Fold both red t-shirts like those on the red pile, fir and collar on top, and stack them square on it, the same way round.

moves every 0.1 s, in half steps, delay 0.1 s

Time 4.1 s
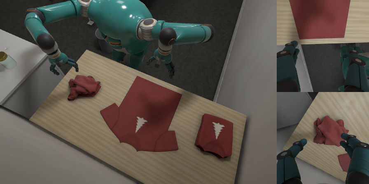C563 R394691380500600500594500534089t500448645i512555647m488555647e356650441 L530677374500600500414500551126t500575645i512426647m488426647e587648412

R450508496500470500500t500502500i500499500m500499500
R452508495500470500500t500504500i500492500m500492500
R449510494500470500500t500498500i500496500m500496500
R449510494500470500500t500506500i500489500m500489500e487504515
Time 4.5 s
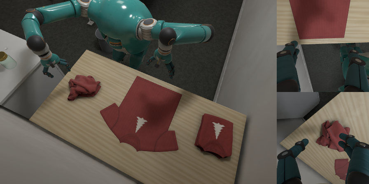C563 R382693379500600500582499557079t500452645i512548647m488548647e352654444 L530677374500600500414500551126t500575645i512426647m488426647e587648412

R452508495498470501500t500508500i500490500m500490500
R452506495498468501500i500495500m500495500
R454508494500470500500t500506500i500495500m500495500
R454508494500472500500t500504500i500495500m500495500
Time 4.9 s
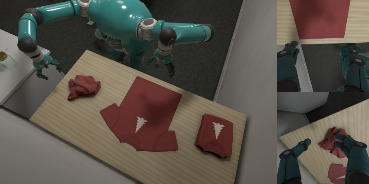C563 R372695378500600500568500573064t500459645i512540647m488540647e350654446 L530677374500600500414500551126t500575645i512426647m488426647e587648412

R459508496500474500500t500504500
R466506498500478500500t500501500i500499500m500499500
R475504498500486500500t500509499i500494499m500494499
R486502498501492502500t500503500i500497500m500497500
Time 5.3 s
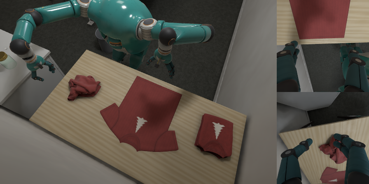C563 R364696377501600500554499584056t500463645i512536647m488536647e348656447 L530677374501600500414500551126t500575645i512426647m488426647e587648412

R493502499499494503500t500508499i500493499m500493499
Rt500498500i500499500m500499500
R500500500500500500500i500501500m500501500
hold
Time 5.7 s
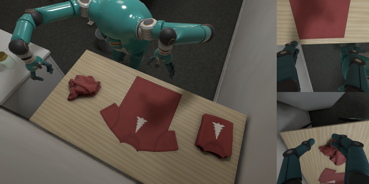C563 R363697377500600500551500586046t500468645i512531646m488531646e348656447 L530677374501600500414500551126t500575645i512426647m488426647e587648412

hold
hold
L500500500500498500500
L502500499501496502500
L504502498501494502500
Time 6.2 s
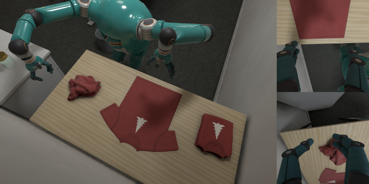C563 R363697377500600500551500586050t500466645i512533646m488533646e348656447 L530677374500600500413500550126t500575645i512426647m488426647e587648412

L505504496499492503500e503508501
L505504496500490504500
L505504496501488506500e506514504
L506504495501486506500
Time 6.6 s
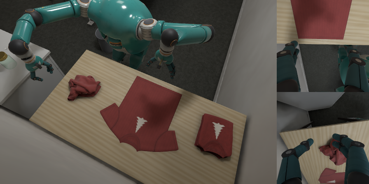C563 R363697377500600500551500586050t500466645i512533646m488533646e348656447 L531678374498600500410498544126t500575645i512426647m488426647e588649413

L508506494501484506500e508520503
L508508494501480506500e507522501
L508510492501478508500e508524503
L509512491504478509500e508526503
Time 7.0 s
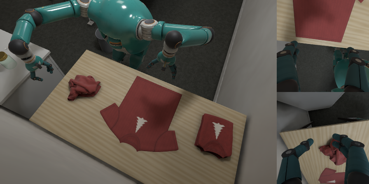C563 R363697377500600500551500586050t500466645i512533646m488533646e348656447 L532680372491600500405492529126t500575645i512426647m488426647e590655414

L509512490505476511500e508528503
L508514488505474511500e508530503
L506516489506474513500e507534501
L504518489506472513500e506538499
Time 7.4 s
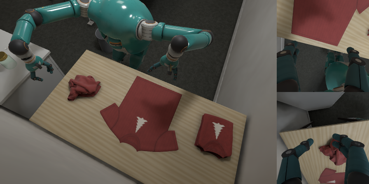C563 R363697377500600500551500586050t500466645i512533646m488533646e348656447 L534683370482598502402482510126t500575645i512426647m488426647e591661414

L503522488508472514500e505544498
L500526485511472515500e502542495
L497526484511470515500e502548495
L493528484514470516500e497548488
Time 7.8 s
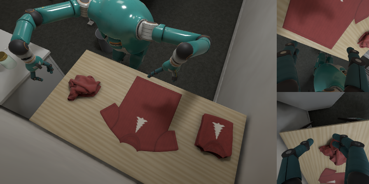C563 R363697377500600500551500586050t500466645i512533646m488533646e348656447 L534687367473596504404473490126t500575645i512426647m488426647e592668414

L489530481516472517500e495550485
Re499500498 L485532481516474517500e493554484
L478532481518474516500e490554483
Re498494501 L471534480520474515500e486554478
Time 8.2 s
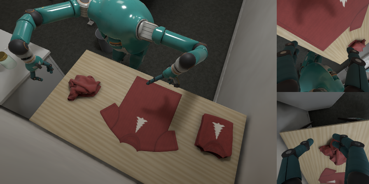C563 R363696377500600500551500586050t500466645i512533646m488533646e348656447 L530694363459591507413464466126t500575645i512426647m488426647e591680411

L464534479522476514500e479556472
R500496500 L457532477524478515500e472556467
L451534478525478513500e469556466
L443530480525480513500e467550464
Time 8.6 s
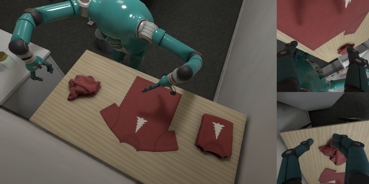C563 R363697377500600500551500586050t500466645i512533646m488533646e348656447 L522701359448584515425463445126t500575645i512426647m488426647e586692404

L437528482526484510500e461548461
L429526483527486507500e451548454
L423522484527488507500e449542455
L418516488527490506500e444534453
